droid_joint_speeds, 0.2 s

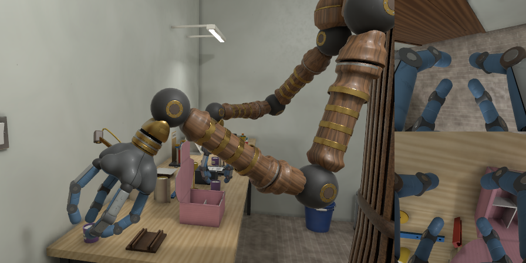R joints 60 54 -106 113 53 -94 4, 530 -201 128, -5 -2 -100, 59 81 -4, 89, tips 0 -55 179, 53 0 179, 0 53 179, -53 0 179. L joints 26 12 3 113 0 -89 94, 659 561 241, 50 28 -82, 55 -84 5, 44, tips 0 32 179, 32 0 179, 0 -32 179, -32 0 179. Torso joints 524. Base. Camera 316 1092 514, 23 -96 -14, -97 -23 0

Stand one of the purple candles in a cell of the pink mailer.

[0.33, 0.19, -0.07, -0.07, 0.18, 0.08, -0.55, 0.49, 0.000, 0.000, 0.000, 0.000, 0.000, 0.000, 0.000, 0.000, 0.000, 0.000, 0.000, 0.000, 0.00, 0.00, 0.00, 0.00, 0.00, 0.00, 0.00, 0.77, 0.000, 0.000, 0.000, 0.000, 0.000, 0.000, 0.000, 0.000, 0.000, 0.000, 0.000, 0.000, 0.000, 0.000, 0.000, 0.00]
